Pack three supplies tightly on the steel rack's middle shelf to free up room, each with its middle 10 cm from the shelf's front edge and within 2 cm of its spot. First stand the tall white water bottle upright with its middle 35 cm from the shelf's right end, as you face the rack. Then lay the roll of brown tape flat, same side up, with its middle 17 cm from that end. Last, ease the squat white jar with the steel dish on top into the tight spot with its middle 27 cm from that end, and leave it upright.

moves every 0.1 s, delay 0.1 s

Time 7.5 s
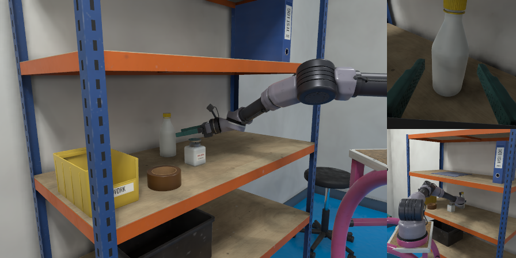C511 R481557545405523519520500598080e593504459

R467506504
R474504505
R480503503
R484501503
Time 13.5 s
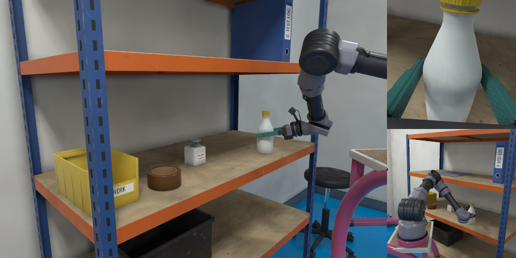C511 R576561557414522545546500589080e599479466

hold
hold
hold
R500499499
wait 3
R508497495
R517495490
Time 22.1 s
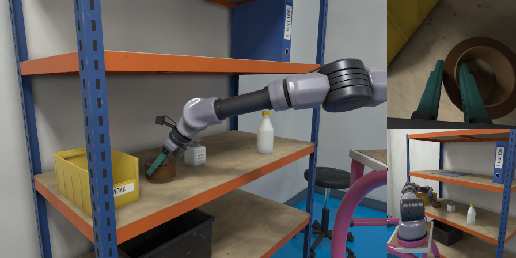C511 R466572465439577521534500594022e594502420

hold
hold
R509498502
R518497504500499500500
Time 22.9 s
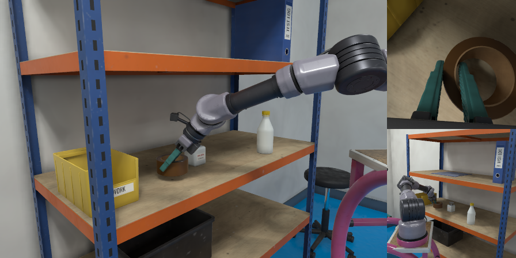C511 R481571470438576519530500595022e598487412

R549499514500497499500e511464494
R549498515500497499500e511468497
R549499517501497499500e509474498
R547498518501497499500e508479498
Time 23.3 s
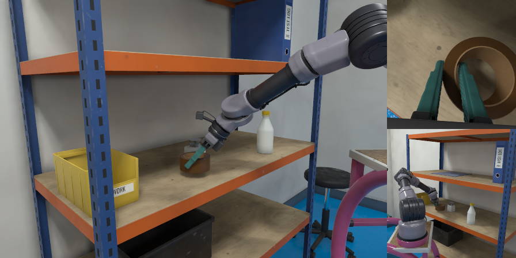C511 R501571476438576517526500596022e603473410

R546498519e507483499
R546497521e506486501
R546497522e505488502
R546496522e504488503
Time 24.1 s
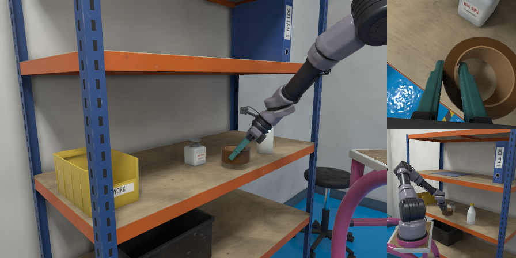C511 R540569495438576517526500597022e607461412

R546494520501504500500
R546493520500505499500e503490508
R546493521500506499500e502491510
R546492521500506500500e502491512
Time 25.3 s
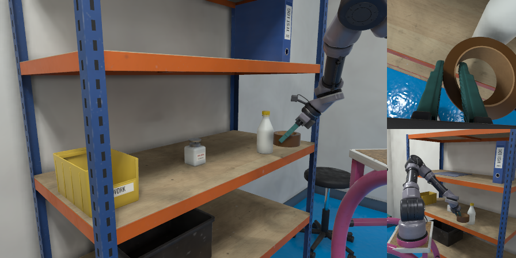C511 R596561531445577534553500585022e609450436

R526494543501507500500
R522495545501507499500
R517497547501507500500
R513500548500506500500e498511538
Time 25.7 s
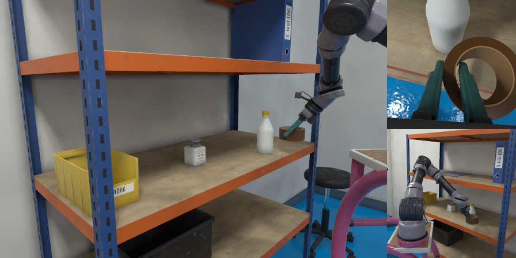C511 R604560548449577539560500580022e608452452

R510503549500506500500e497515538
R509506548501505500500e498517538
R506510547501505500500e498521537
R504515543501504500500e497524535
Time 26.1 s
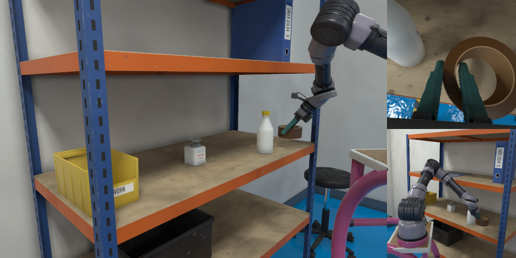C511 R607564572452577543567500575022e607459468

R502520534501503500500e497525529
R501522525501503500500e497524523
R500520515e497521515
R501517508e497517510
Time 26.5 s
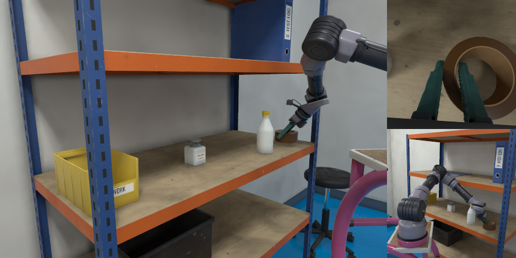C511 R608573581453576544569500573022e606469479

R501512503e498512506
R500507500500500500524e498507503
R500503498
hold
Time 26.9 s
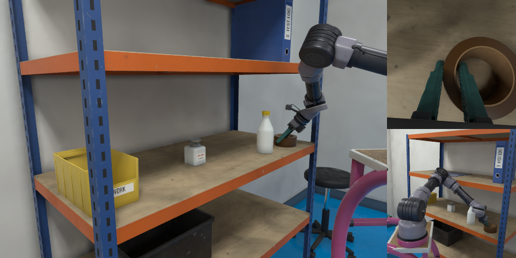C511 R608576583453576544569500572022e606473481

hold
hold
hold
hold
hold
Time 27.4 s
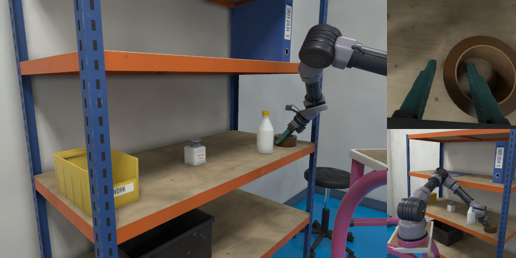C511 R608577582453576544569500573046e605473481

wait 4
R504492495
R509484490
R513477486
R515473484500500500534
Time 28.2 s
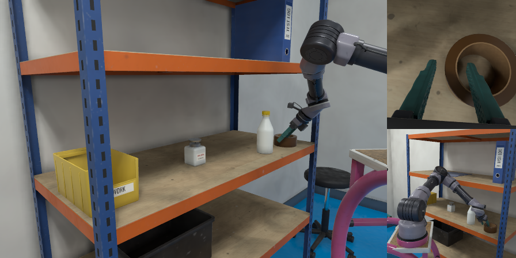C511 R611571579453576545569500572046e607468478

R515470478
R511468472e505471473
R499472464499501499500e502475460
R487479457499502499500e500479451
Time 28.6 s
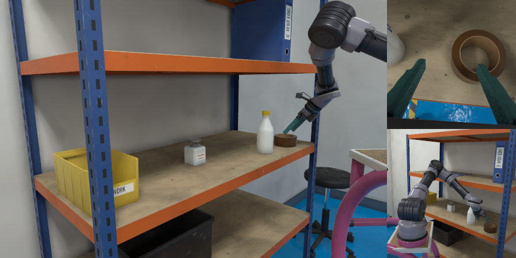C511 R614559567454577544569500572080e609456467

R476487455499502499500e499484446
R470493457499502499500e499490447
R465498459e499495449
R463500460499501499500e500498451
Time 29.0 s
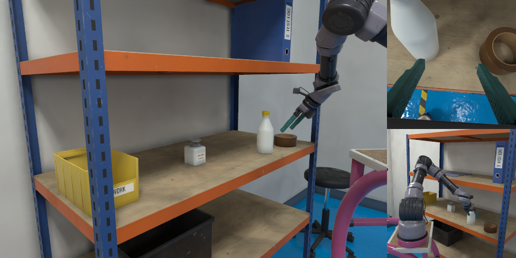C511 R602556549456578545571500570080e609451444

R461502463499502499500
R459503464
R458504467499501500500
R456505469
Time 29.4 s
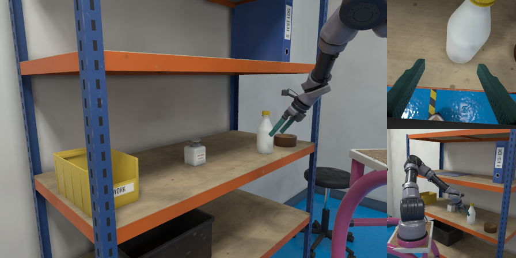C511 R583558532458579544573500569080e610451427

R455506471e502505475
R454506472500500499500e501506478
R453506474e501505485
R453506475499501500500e500504491
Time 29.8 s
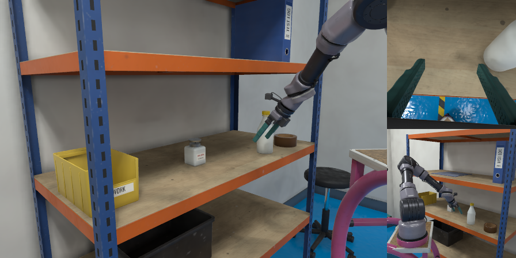C511 R562561521459580544573500568080e611453418

R453507476
R452507477
R452506478e495508501
R451506478500499500500e492516496
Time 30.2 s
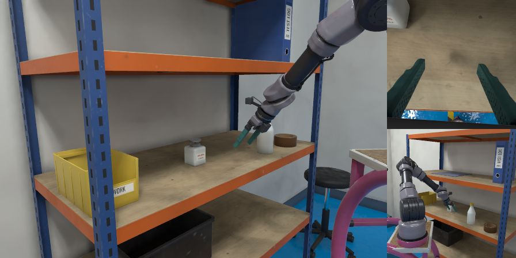C511 R544564512459580544573500568080e610455417

R451507478e488527489
R452507479e487535485
R456506481499500500500
R462505484
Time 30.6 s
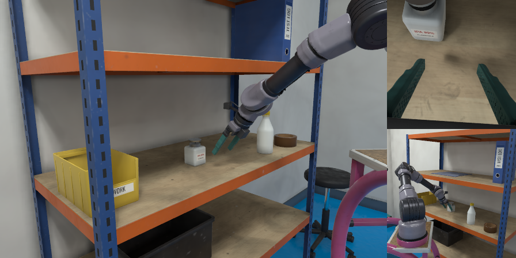C511 R524568504460581543573500568080e604468412

R471503487500500500500
R481501491
R492499496
hold
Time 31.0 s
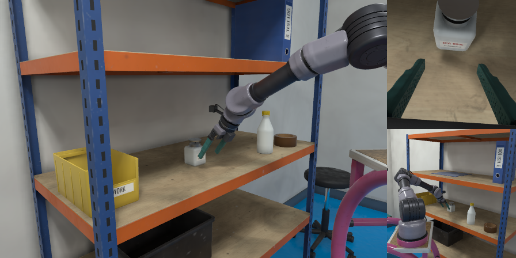C511 R515569500460581543573500568080e602476410

R501499499
hold
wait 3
R502498501
hold
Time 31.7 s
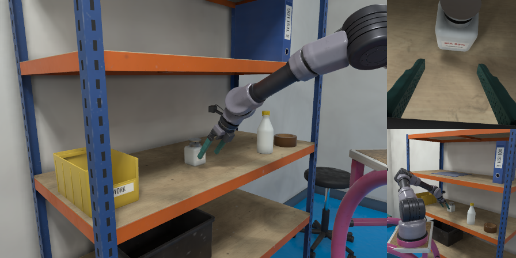C511 R515569500460581543573500568080e602476410

R501499500
hold
hold
R495502507500501500500
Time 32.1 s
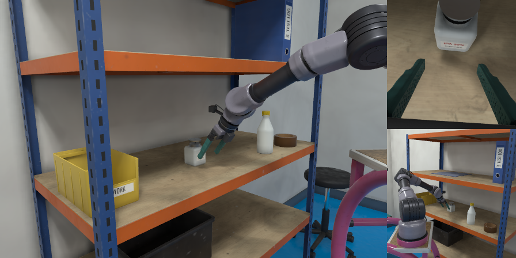C511 R515569500460581543573500568080e602476410

R489505515
R482509522
R478511525
R479510523
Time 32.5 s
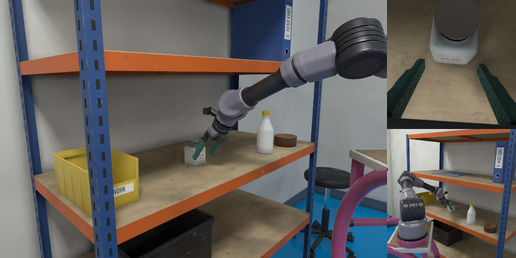C511 R507573509461581543574500568080e597484419

R484507518
R488505514
R491504511
R495501506
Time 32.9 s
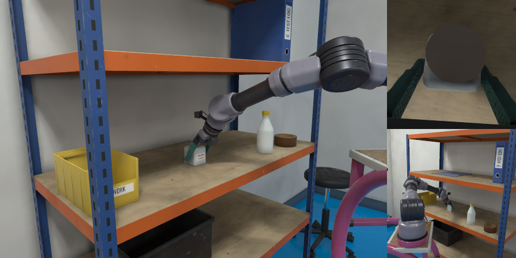C511 R501577516461581543574500568080e594491427

R498499501
hold
R501498500500500500493
hold
R501498499
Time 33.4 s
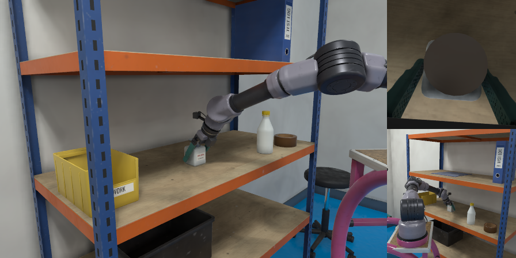C511 R501576516461581543574500568080e594492428

hold
hold
R501499500500500500493
hold
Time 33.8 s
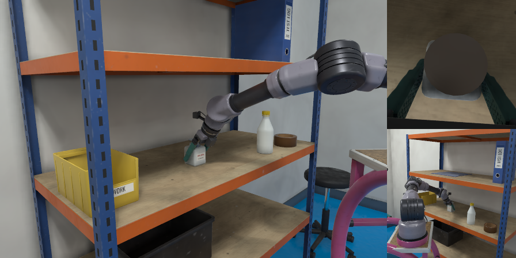C511 R501576516461581543574500568066e594492428

R501499499500500501493
hold
R501499499
R501498500500500500504
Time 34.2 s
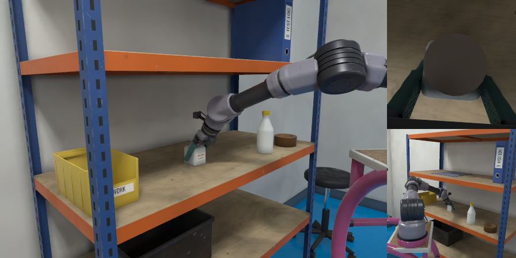C511 R501576516460581543573500568066e594492427

R501492500
R501486500
R501484499
R501486499
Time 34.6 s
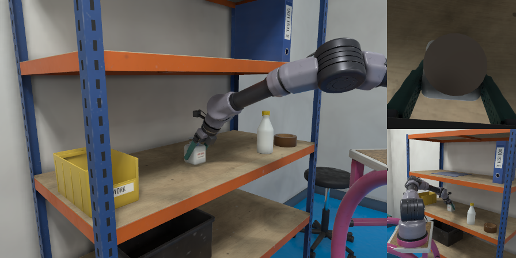C511 R501573516460581543573500568066e595489427

R501490499
hold
hold
hold
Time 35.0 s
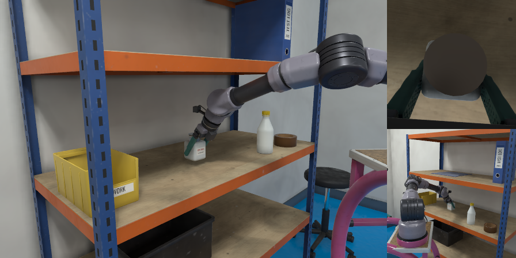C511 R501571516460581543574500568066e595488427

R509497500
R517497501
R526496501
R533494502
R540494503
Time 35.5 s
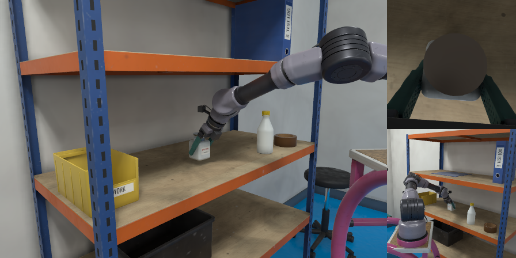C511 R509570517460581543573500568066e597480424

R545494505
R548494505e513465501
R549494505e514465504
R548495504
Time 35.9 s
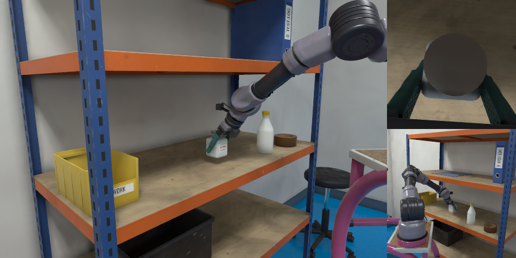C511 R527569519460581543573500568066e603464425

R548494505
R548494506e512477503
R548495507e508487496
R547495507e505493493
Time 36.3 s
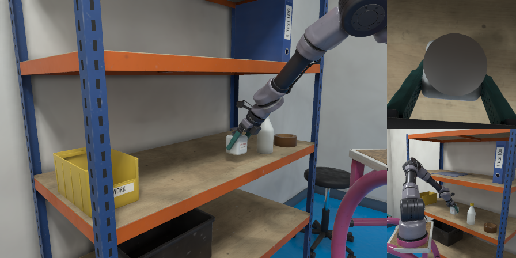C511 R550567522460581543573501568066e608454426

R548495508e504495494
R547494508e503496497
R546494510500499499500
R546495512
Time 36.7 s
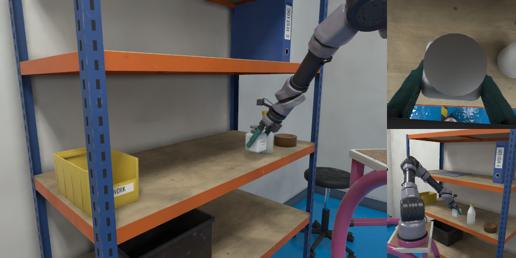C511 R570565526460581543573500568066e610452425

R546495515
R545496517e498500514
R543496519
R541496523
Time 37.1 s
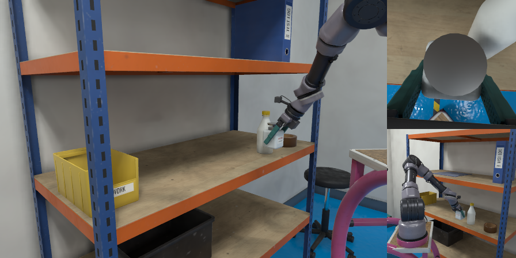C511 R587564532460581542573500569066e609451431

R538497528500499500500
R533498533
R527499537e496507541
R518501539
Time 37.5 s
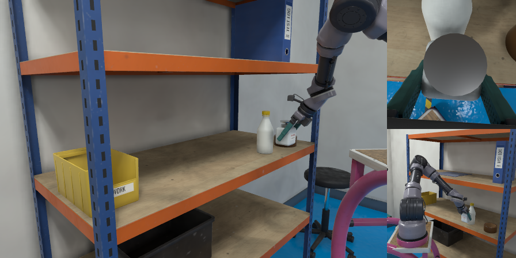C511 R602563545459581542572500569066e608452447

R510504540501499500500
R501505535
R495506528
R490507521
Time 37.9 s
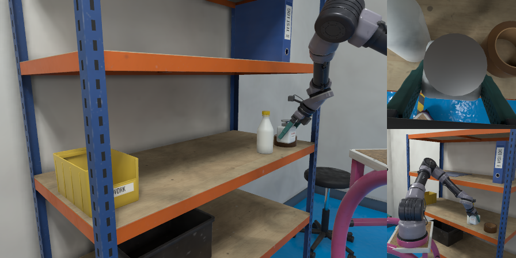C511 R604566562459581542571500570066e607457461

R488508518e495515513
R487510514e494516511
R488513512e494516510
R491513508e495515508
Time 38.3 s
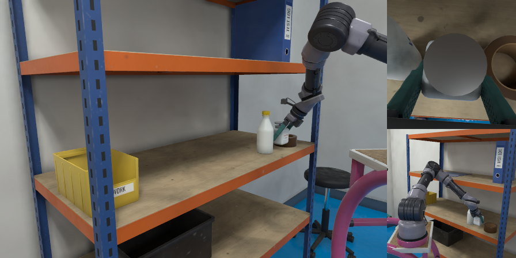C511 R598572570459581542571500570066e605464466

R494512505e496513506
R497509502e497510504
R499506500500500500510e498507502
R501502499500500500507
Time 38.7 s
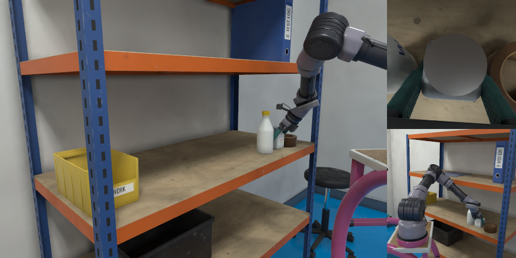C511 R597576572459581542571500570066e603468468

hold
hold
hold
hold
